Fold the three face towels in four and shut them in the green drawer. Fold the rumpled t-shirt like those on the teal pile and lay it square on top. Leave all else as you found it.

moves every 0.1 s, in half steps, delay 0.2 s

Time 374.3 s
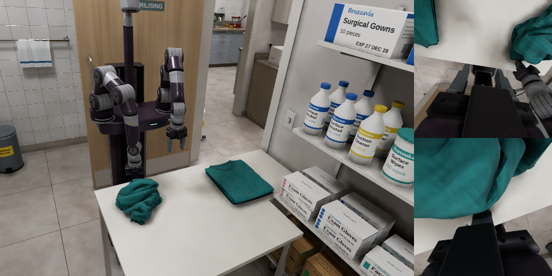C528 R434750554503599490404500472003e418626572 L483696570500600500414500448060e470586614

R500500502
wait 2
L500498502
L510502502498502498500
L533510498494506491500
L562518497489512484500
L586524496486520479500
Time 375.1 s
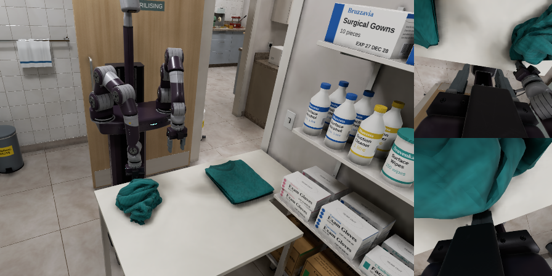C528 R434750554503599490404500472003e418626572 L485697570502600499414501450060e472587614

L601530495480528474500
L603532493475538473500
L595532493470548476500
L570532497469554482500e562524508
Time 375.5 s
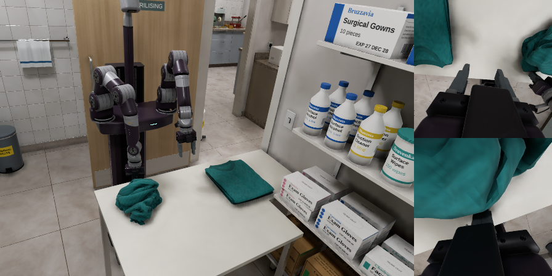C528 R434750554503599490404500472003e418626572 L505703568516598485407510465060e480590613

L542526502463558491500e568528517
L525516517461554501500e575528536
L522508545460540507500
L516500566459528513500
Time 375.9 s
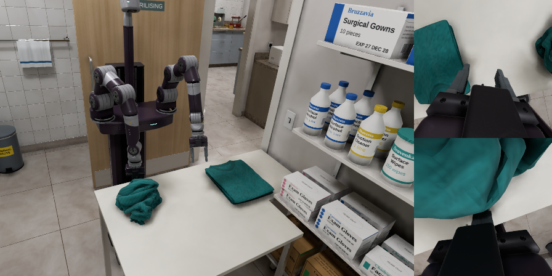C528 R434750554503599490404500472003e418626572 L518710568513588455401515501060e495596617

L502488574458520517500
L484478572460516519500
L473468566460512519500
L469464557462510517500
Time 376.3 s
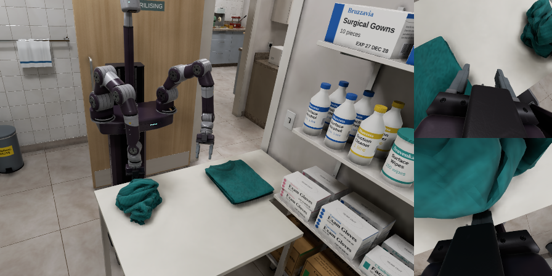C528 R434750554503599490404500472003e418626572 L521710580495574432402509517060e508600628

L471464547466508516500
L475468536473506513500
L481474525482504509500
L490486512491502504500
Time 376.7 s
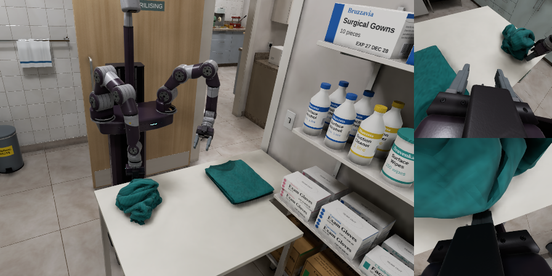C528 R434750554503599490404500472003e418626572 L515701594481548415403501523060e518606647

hold
Re500500498 L496498499e494502501
hold
hold
